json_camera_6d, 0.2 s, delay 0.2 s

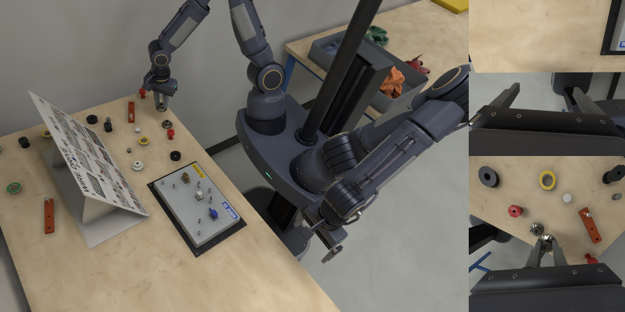R -279 -199 1215, -15 62 77, -95 -31 7, 21. L 216 236 887, -14 63 77, -52 -70 48, 110. Base. Camera 1791, 15 -63 -77
{"right": {"position": [-0.279, -0.199, 1.215], "rotation": [-0.282, 0.720, -0.635, -0.948, -0.312, 0.068], "gripper": 0.021}, "left": {"position": [0.216, 0.236, 0.887], "rotation": [-0.840, 0.333, -0.428, -0.523, -0.705, 0.479], "gripper": 0.110}, "base": [0.000, 0.000, 0.000]}

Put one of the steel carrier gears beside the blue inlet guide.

{"right": {"position": [-0.220, -0.123, 1.144], "rotation": [-0.048, 0.769, -0.637, -0.988, -0.131, -0.084], "gripper": 0.000}, "left": {"position": [0.216, 0.236, 0.887], "rotation": [-0.840, 0.332, -0.429, -0.523, -0.705, 0.478], "gripper": 0.110}, "base": [0.000, 0.000, 0.000]}
